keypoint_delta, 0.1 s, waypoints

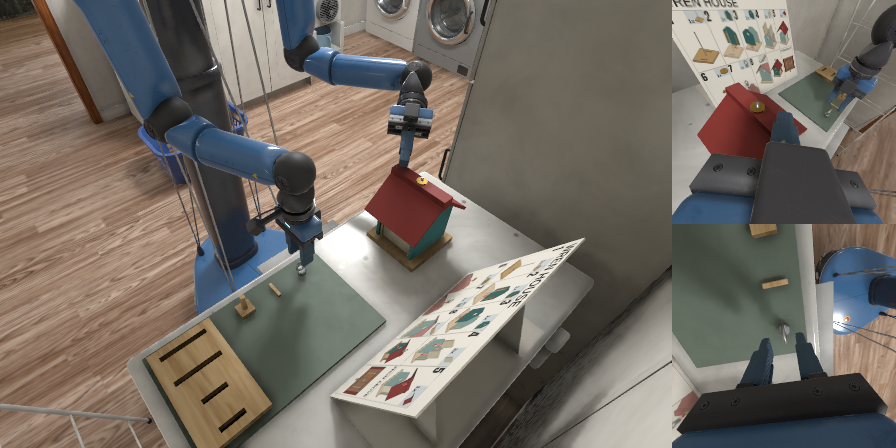R -65 674 533, 0 100 0, -66 0 75, 33. L 158 545 695, -18 38 -91, -98 0 19, 0. Base. Camera 1605, 1 74 68, 100 -2 0

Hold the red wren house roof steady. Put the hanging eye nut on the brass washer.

R500518502500501499499501498 L500505500 B499499500
